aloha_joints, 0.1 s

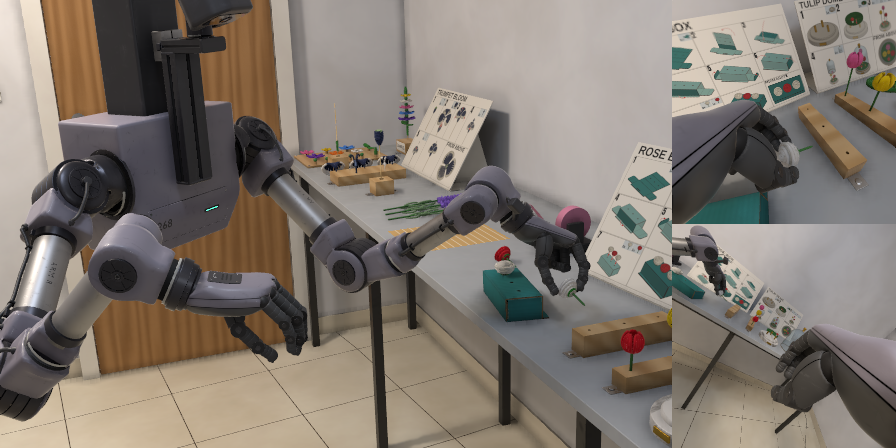R joints 30 45 117 74 -75 -9, 560 -308 990, 32 28 -91, 69 59 43, 19, tips 15 30 124, 22 64 125, 5 64 126, -12 64 122, -32 65 109. L joints 43 1 82 -12 -83 54, 703 311 882, 33 -28 -90, -66 -75 -1, 31, tips 15 -23 124, 22 -68 125, 5 -69 125, -12 -41 58, -28 -39 53. Torso joints 291. Base. Camera 1181 -1003 1419, -58 77 -28, 81 59 -6
[0.757, 0.025, 1.432, -0.212, -1.443, 0.938, 0.32, 0.015, -0.023, 0.124, 0.022, -0.068, 0.125, 0.005, -0.069, 0.125, -0.012, -0.041, 0.058, -0.028, -0.039, 0.053, 0.524, 0.777, 2.046, 1.285, -1.315, -0.156, 0.20, 0.015, 0.030, 0.124, 0.022, 0.064, 0.125, 0.005, 0.064, 0.126, -0.012, 0.064, 0.122, -0.032, 0.065, 0.109, 0.291, 0.000, 0.000, 0.000]

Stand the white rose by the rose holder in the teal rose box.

[0.748, 0.029, 1.466, -0.201, -1.451, 0.784, 0.16, 0.015, -0.029, 0.123, 0.022, -0.065, 0.124, 0.005, -0.067, 0.124, -0.012, -0.042, 0.058, -0.027, -0.039, 0.053, 0.523, 0.777, 2.046, 1.285, -1.315, -0.155, 0.20, 0.015, 0.030, 0.124, 0.022, 0.065, 0.125, 0.005, 0.063, 0.125, -0.013, 0.065, 0.121, -0.032, 0.065, 0.109, 0.291, 0.000, 0.000, 0.000]
